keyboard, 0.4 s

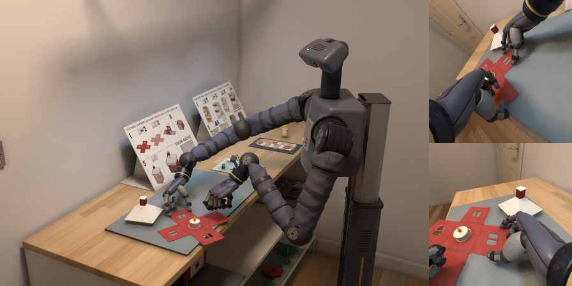R -139 881 1618, 30 76 -58, -88 -2 -48, 44, tips 20 6 125, 17 87 126, 6 43 70, -10 40 62, -21 39 56. L 9 868 1599, -7 100 -1, 93 7 36, 18, tips 17 -23 107, 17 -70 107, 6 -43 74, -10 -40 66, -21 -39 60. Camera 903, 0 35 94, 100 0 0

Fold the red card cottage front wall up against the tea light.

R> x15 middle 0 0 -4 ring 0 0 -3 little 1 1 -2 L> d10 f4 w5 k2 e1 j3 x1
